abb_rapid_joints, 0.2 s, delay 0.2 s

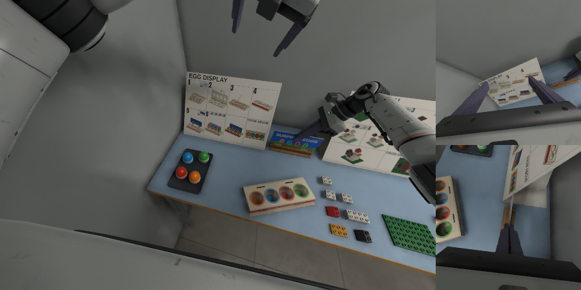R joints 70 26 -52 33 -96 87 -85, 633 -252 90, 4 47 -88, 100 -9 0, 2. L joints 112 3 -79 75 -117 99 48, 602 -5 450, 71 12 -70, -18 -92 -34, 112. Torso joints 394. Base. Head 10 50. Camera 146 14 559, 63 11 -77, 18 -98 0
T_ROB_R: MoveAbsJ [69.7,25.9,-51.6,33.3,-96.1,86.7,-84.6], vmax, fine, tool0;
T_ROB_R: g_MoveTo 2.1;
T_ROB_L: MoveAbsJ [112.3,3.0,-79.5,74.9,-117.1,98.8,47.6], vmax, fine, tool0;
T_ROB_L: g_MoveTo 112.2;
Set_torso [394.5];
Set_base [0.0,0.0,0.0];
Set_head [10.3,50.1];

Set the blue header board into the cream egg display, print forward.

T_ROB_R: MoveAbsJ [70.4,27.3,-51.5,36.4,-95.7,88.3,-82.3], vmax, fine, tool0;
T_ROB_R: g_MoveTo 3.6;
T_ROB_L: MoveAbsJ [112.3,3.0,-79.4,74.9,-117.1,98.8,47.6], vmax, fine, tool0;
Set_base [-0.2,0.0,0.0];
Set_head [10.3,50.0];
